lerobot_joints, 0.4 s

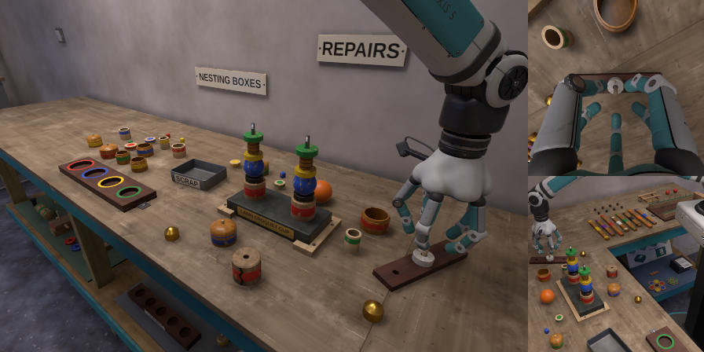R joints 23 67 57 0 57 47, 704 -274 76, 0 1 -100, 33 -94 -1, 53, tips 0 -34 147, 32 -11 146, 20 28 146, -20 28 147, -33 -10 146. Torso joints 786. Base. Camera 232 -396 387, 57 69 -45, 77 -64 -1
{"j1.pos": 23.2, "j2.pos": 66.6, "j3.pos": 56.5, "j4.pos": 0.3, "j5.pos": 57.1, "j6.pos": 47.2, "grip.pos": 33, "thumb_x.pos": 0.0, "thumb_y.pos": -34.4, "thumb_z.pos": 146.8, "index_x.pos": 32.4, "index_y.pos": -10.6, "index_z.pos": 146.3, "middle_x.pos": 20.5, "middle_y.pos": 27.7, "middle_z.pos": 146.3, "ring_x.pos": -19.8, "ring_y.pos": 28.0, "ring_z.pos": 146.8, "little_x.pos": -32.6, "little_y.pos": -10.2, "little_z.pos": 146.4, "t1.pos": 786.2, "forward.pos": 0.0, "left.pos": 0.0, "turn_left.pos": 0.0}

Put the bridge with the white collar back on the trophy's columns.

{"j1.pos": 23.0, "j2.pos": 66.6, "j3.pos": 56.5, "j4.pos": 0.3, "j5.pos": 57.1, "j6.pos": 47.4, "grip.pos": 33, "thumb_x.pos": 0.0, "thumb_y.pos": -33.7, "thumb_z.pos": 147.0, "index_x.pos": 33.2, "index_y.pos": -11.2, "index_z.pos": 146.2, "middle_x.pos": 20.4, "middle_y.pos": 27.3, "middle_z.pos": 146.2, "ring_x.pos": -19.7, "ring_y.pos": 27.9, "ring_z.pos": 146.8, "little_x.pos": -32.8, "little_y.pos": -10.4, "little_z.pos": 146.7, "t1.pos": 786.2, "forward.pos": -0.1, "left.pos": 0.0, "turn_left.pos": 0.0}
